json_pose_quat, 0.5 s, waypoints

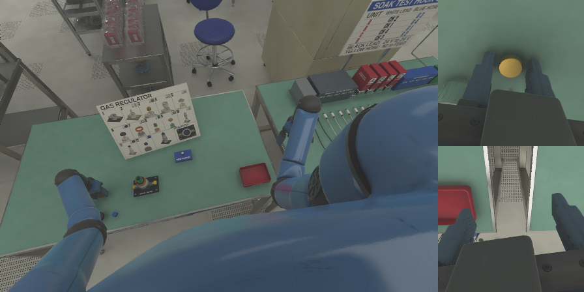R 385 -496 177, 0 0 -100, 0 -100 0, 94. L 528 403 17, 0 0 -100, -17 -98 0, 41. Base. Camera 91 -25 916, 45 -19 -87, -39 -92 0
{"right": {"position": [0.385, -0.496, 0.177], "rotation": [0.000, -1.000, 0.000, 0.000], "gripper": 0.094}, "left": {"position": [0.528, 0.403, 0.017], "rotation": [0.000, 0.996, -0.087, 0.001], "gripper": 0.041}, "base": [0.000, 0.000, 0.000]}

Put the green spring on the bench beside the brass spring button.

{"left": {"position": [0.500, 0.249, 0.133]}}
